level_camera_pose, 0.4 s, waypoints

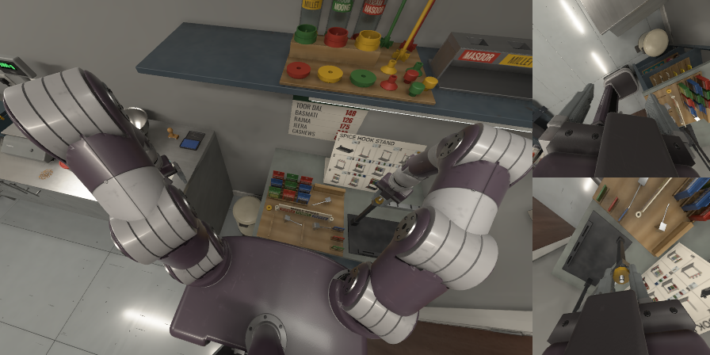R 443 692 332, 0 100 1, -62 -1 79, 28. L -336 589 333, -1 100 0, 81 0 59, 94. Base. Camera 981, 0 85 53, 100 0 0
R611673333500600501438499579028 L416647333499600500581500559094 B500500500

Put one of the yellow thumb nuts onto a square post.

R611674333500600501438499579000
